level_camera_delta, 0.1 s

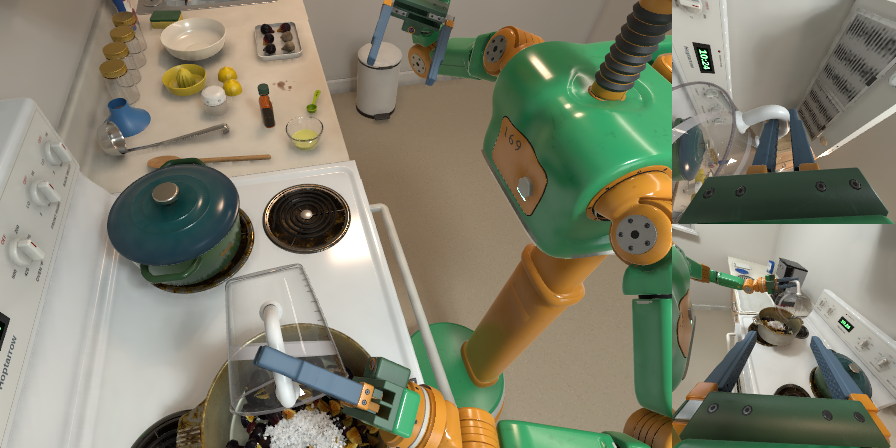R 96 342 550, -29 31 -91, -95 -22 23, 80. L -64 380 130, -88 -41 24, 33 -89 -31, 14. Camera 716, 0 80 60, 100 1 0

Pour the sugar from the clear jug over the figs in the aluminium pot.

R500500500500500500500 L499496505496501500486
